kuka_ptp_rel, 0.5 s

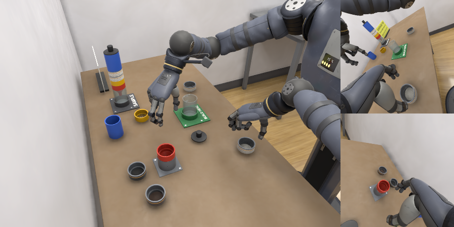R joints 53 38 -41 102 55 -82 15, 587 -171 151, -1 0 -100, 88 47 0, 71, tips 15 4 124, 24 90 126, 6 90 125, -10 40 66, -21 39 60. L joints 77 25 -96 129 44 -64 54, 353 -57 82, 0 -1 -100, -53 85 -1, 71, tips 15 -3 124, 24 -89 125, 7 -90 125, -10 -40 66, -22 -39 59. Torso joints 680. Camera 781 387 630, -27 -73 -63, -92 38 -5

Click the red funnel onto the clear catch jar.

R: PTP_REL {A1 2.78, A2 -10.85, A3 -5.17, A4 -11.95, A5 -3.15, A6 4.70, A7 -5.70}
R: GRIP(71.2)
L: PTP_REL {A1 -0.68, A2 0.70, A3 -0.60, A4 0.67, A5 -1.38, A6 -0.17, A7 0.34}
